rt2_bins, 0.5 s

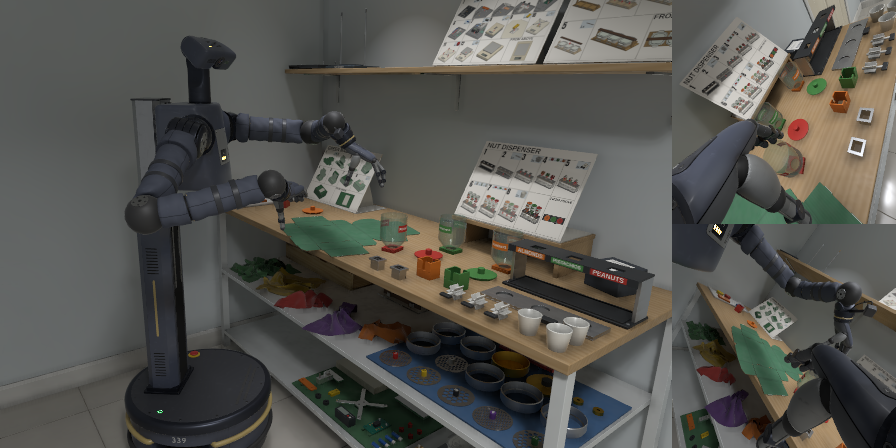R 366 -246 990, 8 49 -87, 15 85 50, 96, tips 15 -12 123, 21 106 124, 4 106 125, -13 107 122, -28 104 102. L 592 -16 1038, 0 0 -100, -100 0 0, 96, tips 15 12 123, 21 -106 124, 4 -106 125, -13 -107 122, -28 -104 102. Base. Camera 551 -1709 1354, -3 96 -26, 100 4 2

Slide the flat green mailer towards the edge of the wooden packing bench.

0 128 128 128 128 128 128 0 128 128 128 128 128 128 128 128 128 128 128 128 128 128 128 128 128 128 128 128 128 0 128 128 128 128 128 128 128 128 128 128 128 128 128 128 128 127 128 190
